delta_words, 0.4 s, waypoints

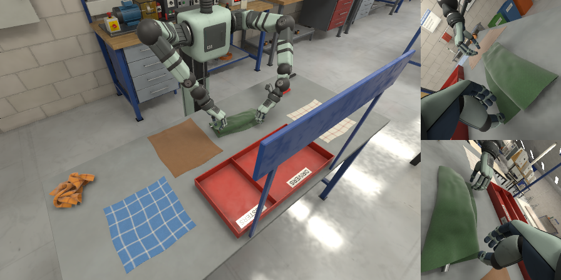R 33 707 787, 0 100 1, 92 0 -38, 18, tips 13 24 104, 18 54 106, 3 54 105, -10 55 102. L 261 744 875, -1 100 0, 80 1 60, 26, tips 13 -20 104, 17 -59 105, 4 -59 105, -10 -59 102. Base. Camera 770, -1 72 69, 100 1 0

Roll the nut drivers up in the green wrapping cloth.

R left 3 down 5 near 7 tipaway 1 cw 14 tipright 1 open 1t500499500i500500499m500501500r500500500 L down 4 open 1t500500500i500500500m500500500r500500500
